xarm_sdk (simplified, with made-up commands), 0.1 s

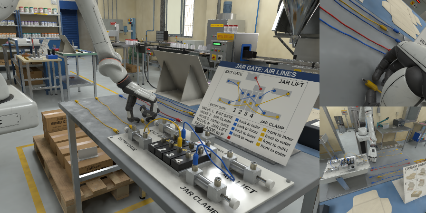R 618 -26 0, -2 -5 -100, 93 -37 -1, 11, tips 24 44 154, 25 90 157, 9 62 105, -14 57 94, -30 56 84. Base. Camera -2 -849 390, 63 72 -29, 76 -65 2
arm.set_servo_cartesian([618.3, -26.0, 0.1, -179.7, 3.1, 68.5])
arm.set_gripper_position(68)
arm.move_thumb(24.3, 43.7, 154.2)
arm.move_index(24.7, 90.4, 156.8)
arm.move_middle(8.8, 61.5, 105.5)
arm.move_ring(-14.1, 57.1, 93.6)
arm.move_little(-30.2, 55.9, 84.3)
base.move(0.0, 0.0, 0.0)

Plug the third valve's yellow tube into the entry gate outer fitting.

arm.set_servo_cartesian([618.3, -26.0, 0.5, -179.8, 3.1, 68.5])
arm.set_gripper_position(58)
arm.move_thumb(24.3, 45.8, 154.7)
arm.move_index(24.7, 87.6, 156.7)
arm.move_middle(8.7, 61.8, 105.8)
arm.move_ring(-14.3, 57.9, 93.1)
arm.move_little(-29.8, 56.0, 84.3)
base.move(-0.1, -0.1, 0.0)
